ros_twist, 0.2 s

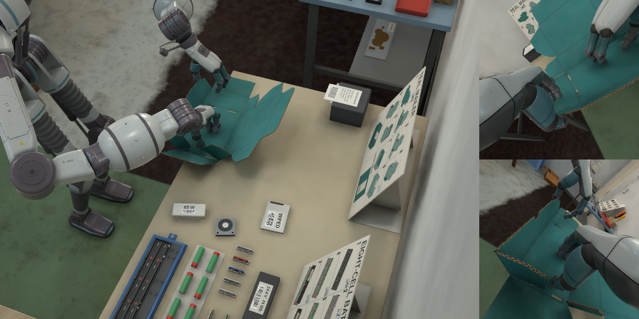R 635 -63 844, 15 1 -99, 1 100 1, 54, tips 21 20 154, 29 94 154, 6 95 154. L 560 147 864, 0 0 -100, -100 1 0, 47, tips 21 -24 153, 30 -92 155, 6 -91 154. Base. Camera 1212 -1196 2352, -23 57 -79, 94 34 -3

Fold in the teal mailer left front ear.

right_twist: {linear: {x: 0.000, y: 0.000, z: 0.000}, angular: {x: 0.00, y: 0.00, z: 0.00}}
right_gripper: {position: 0.056}
right_thumb: {thumb_x: 0.006, thumb_y: 0.000, thumb_z: 0.001}
right_index: {index_x: 0.000, index_y: 0.000, index_z: 0.000}
right_middle: {middle_x: 0.000, middle_y: 0.000, middle_z: 0.000}
left_twist: {linear: {x: 0.178, y: -0.043, z: 0.010}, angular: {x: 0.00, y: 0.00, z: 0.00}}
left_gripper: {position: 0.047}
left_thumb: {thumb_x: 0.000, thumb_y: 0.000, thumb_z: 0.000}
left_index: {index_x: 0.000, index_y: 0.000, index_z: 0.000}
left_middle: {middle_x: 0.000, middle_y: 0.000, middle_z: 0.000}
cmd_vel: {linear: {x: 0.000, y: 0.000}, angular: {z: 0.00}}
